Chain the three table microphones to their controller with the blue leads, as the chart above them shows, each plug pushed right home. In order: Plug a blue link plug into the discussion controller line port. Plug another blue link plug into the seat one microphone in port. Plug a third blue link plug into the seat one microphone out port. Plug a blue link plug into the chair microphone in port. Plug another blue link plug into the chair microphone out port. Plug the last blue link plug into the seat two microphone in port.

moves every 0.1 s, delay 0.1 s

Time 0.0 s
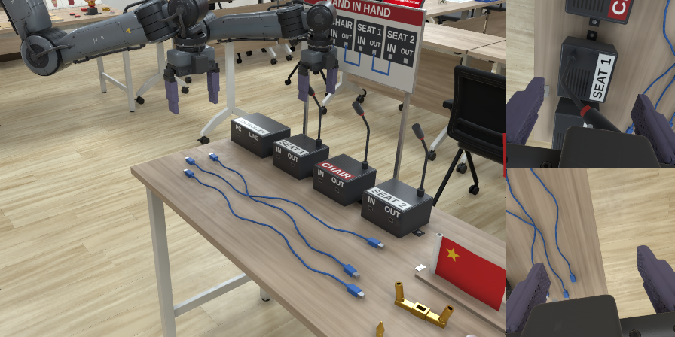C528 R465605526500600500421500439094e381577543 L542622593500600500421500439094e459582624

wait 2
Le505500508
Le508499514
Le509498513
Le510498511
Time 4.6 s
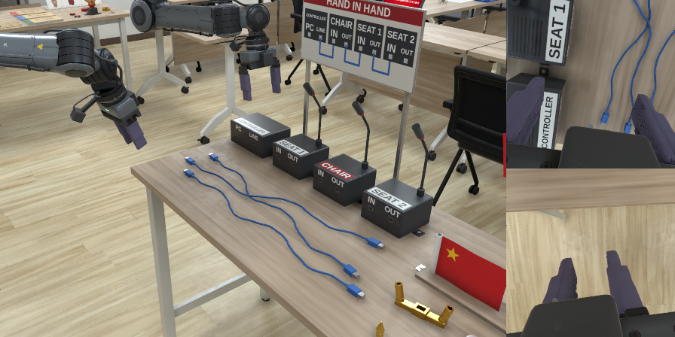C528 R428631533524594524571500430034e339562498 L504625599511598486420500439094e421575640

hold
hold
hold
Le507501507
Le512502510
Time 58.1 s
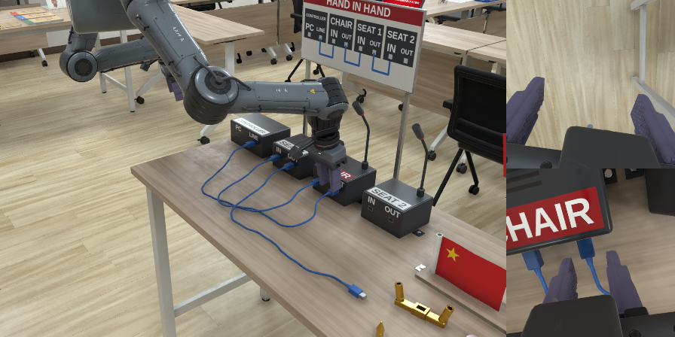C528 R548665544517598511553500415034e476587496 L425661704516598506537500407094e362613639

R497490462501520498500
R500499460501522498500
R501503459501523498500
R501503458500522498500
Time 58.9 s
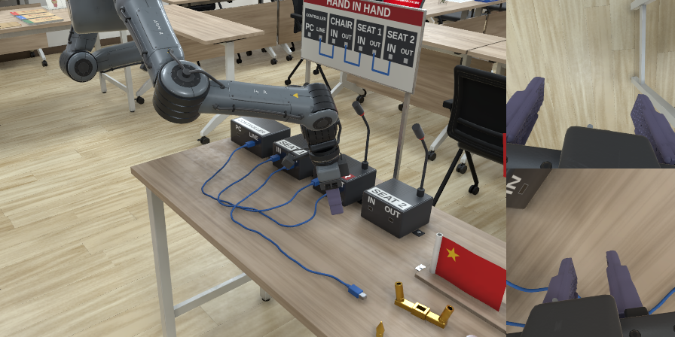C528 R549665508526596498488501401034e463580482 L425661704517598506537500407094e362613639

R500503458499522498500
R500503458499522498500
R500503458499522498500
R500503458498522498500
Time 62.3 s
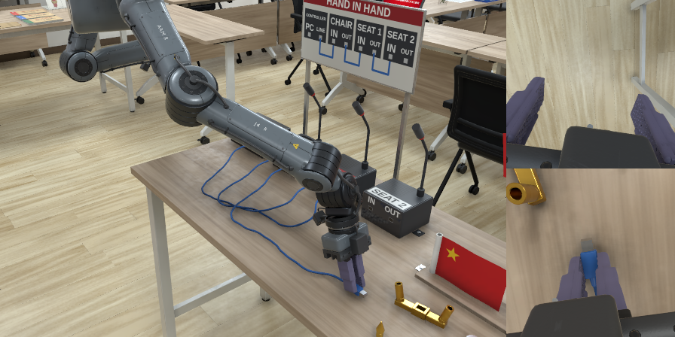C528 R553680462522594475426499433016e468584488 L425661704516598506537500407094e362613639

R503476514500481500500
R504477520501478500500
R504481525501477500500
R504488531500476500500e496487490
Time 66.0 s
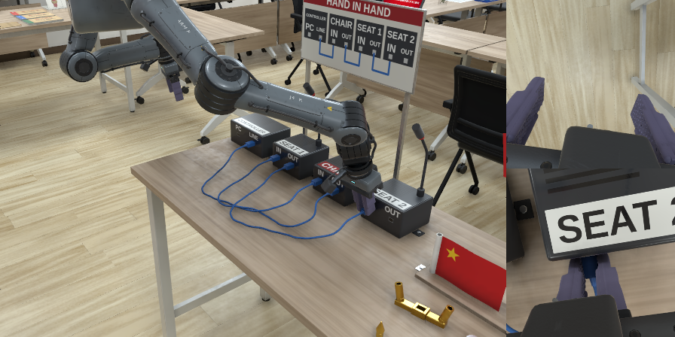C528 R570674526527594520562499421016e483583499 L425661704516598506537500407094e362613639

R499500500501500500518
hold
hold
hold
hold
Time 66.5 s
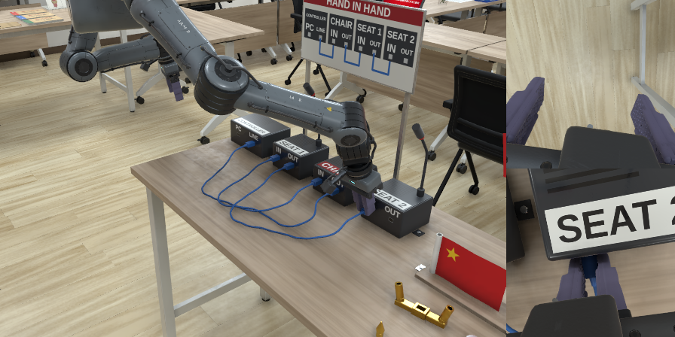C528 R570674526527594521561500421021e483583499 L425661704516598506537500407094e362613639

hold
hold
hold
R498494498500501500504
R494485495501503498500
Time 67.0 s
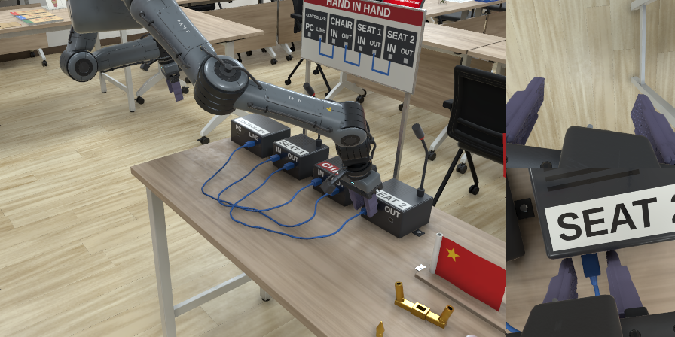C528 R570674526527594521561500421038e482583498 L425661704516598506537500407094e362613639

R487474488502506496518
R478464481504509494500
R475462478505511493531e463466452
R475469478504510493500e471451456
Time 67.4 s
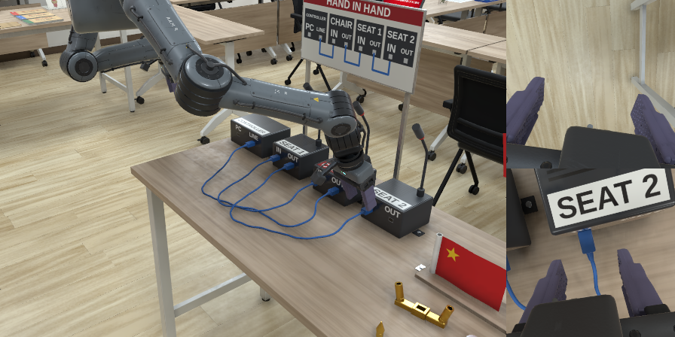C528 R564663521534592521554499416056e473578486 L425661704517598506537500407094e362613639

R477474480503509494524e483438464
R480479484503507495500e494435475
R484484488503505496500e507433487
R490491494502503497500e511453496
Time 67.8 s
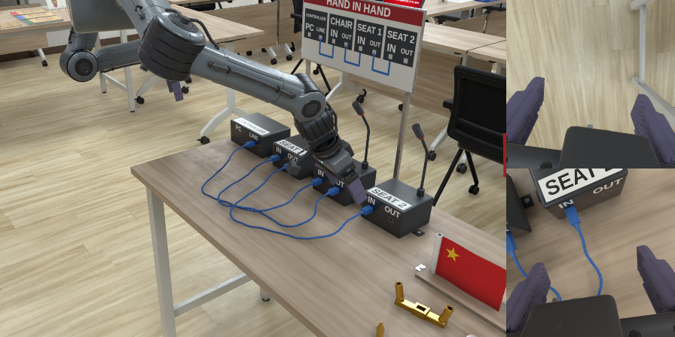C528 R553651511546587520541499409094e466546469 L425661704516598506537500407094e362613639

R496496499
hold
hold
hold
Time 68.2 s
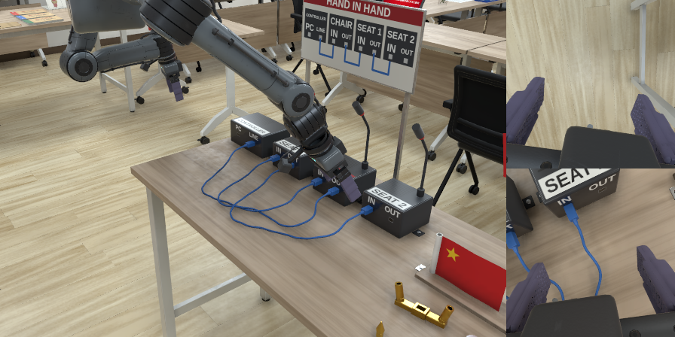C528 R551649511548586520539500408094e468540469 L425661704516598506537500407094e362613639

hold
hold
hold
hold
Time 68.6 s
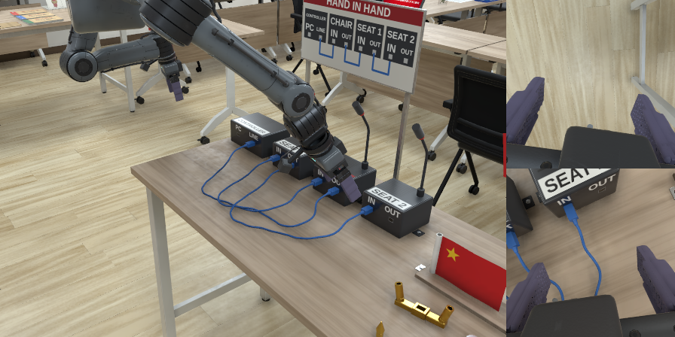C528 R551649511548586520539500408094e467540469 L425661704516598506537500407094e362613639

hold
hold
hold
hold
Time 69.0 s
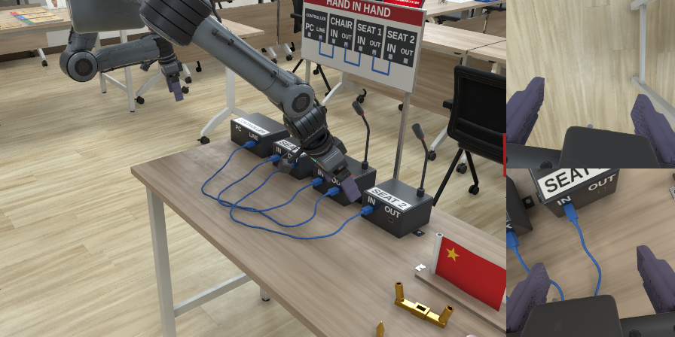C528 R551649511548586520539500408094e467541469 L425661704516598506537500407094e362613639

done
